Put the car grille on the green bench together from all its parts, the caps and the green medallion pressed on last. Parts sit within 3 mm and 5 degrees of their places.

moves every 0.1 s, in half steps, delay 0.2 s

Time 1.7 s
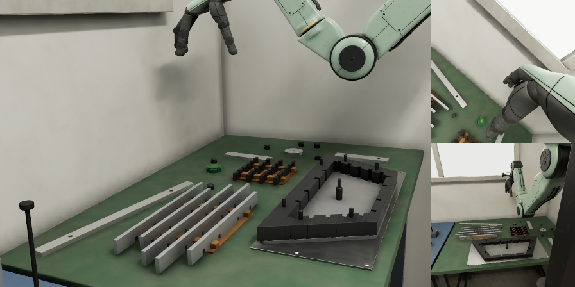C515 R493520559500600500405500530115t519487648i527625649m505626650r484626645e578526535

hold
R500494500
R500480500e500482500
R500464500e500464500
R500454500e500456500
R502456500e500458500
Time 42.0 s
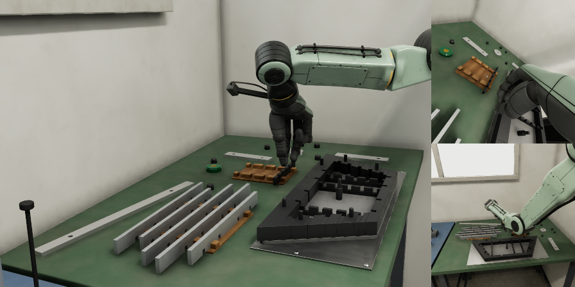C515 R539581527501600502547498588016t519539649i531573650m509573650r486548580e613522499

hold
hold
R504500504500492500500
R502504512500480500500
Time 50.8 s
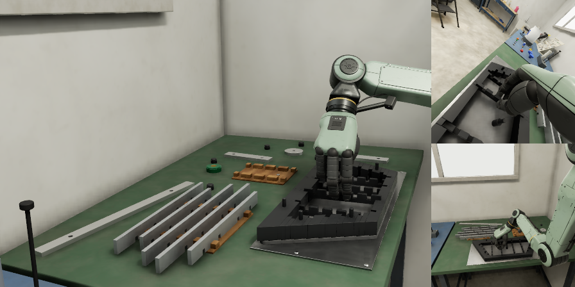C515 R564592495500600499459499409002t519546648i531567650m508567650r486551567e655540506

R500510500
R502504500i500501500m500501500
R502502500t500499500i500501500m500501500
R500500500t500497500i500503500m500503500
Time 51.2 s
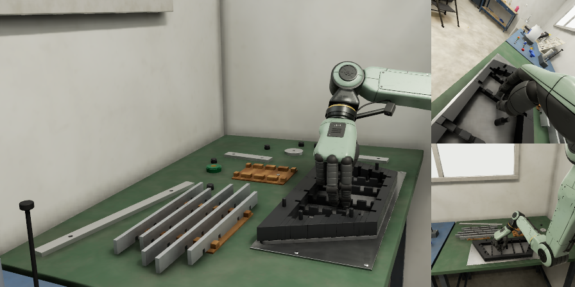C515 R563595495500600499459499409005t519544649i531568650m508568650r486551567e655540506

R500494500t500494500i500506500m500506500r500499503
R500484500i500504500m500505500r500498507
R500470500t501497500m500503500r500497508
R500454500r500498508
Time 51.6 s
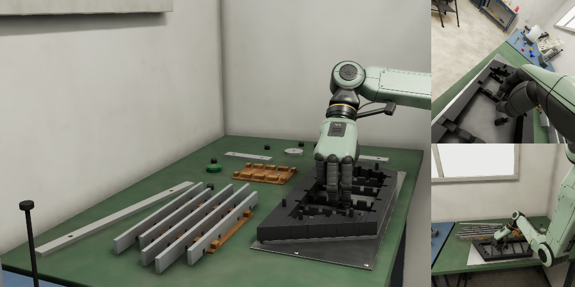C515 R564594495500600499459499409013t519540649i531572650m508572650r486551569e655540506

R500436500r500499506
R498422500r500500504
R498414500
R500412500
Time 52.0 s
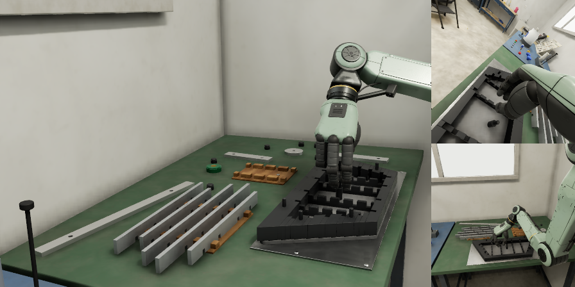C515 R564583495499600499459499409016t520538649i531573650m508574650r486548578e655540506

R500414500
R500424500
R500446500
R498466500
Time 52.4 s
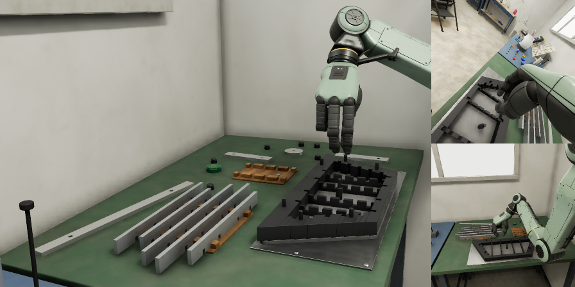C515 R564564495499600499459499409016t520538649i531573650m508574650r486548579e650539507

R500484500
hold
R500500500
hold
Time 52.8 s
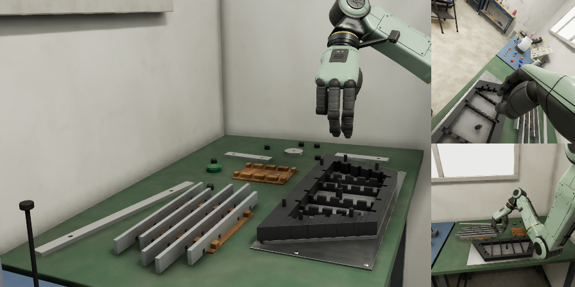C515 R564557495500600499459499409016t520538649i531573650m508574650r486548580e647538508

hold
R500508500e500508500
R500524500e500524500
R500538500e500538500
R500548500e502544500
R500552500e504544498
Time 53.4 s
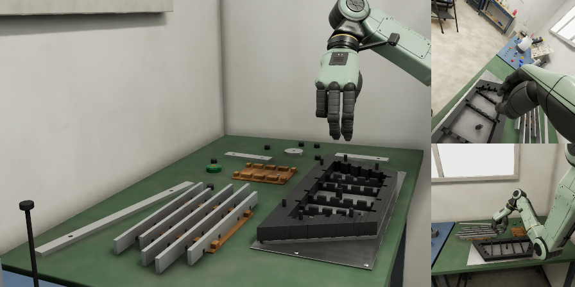C515 R564560495500600499459499409016t520538649i531573650m508574650r486548580e647540508

R500546500e502542500
R500540500e500540500
R500538500e500540500
R500540500e500540500
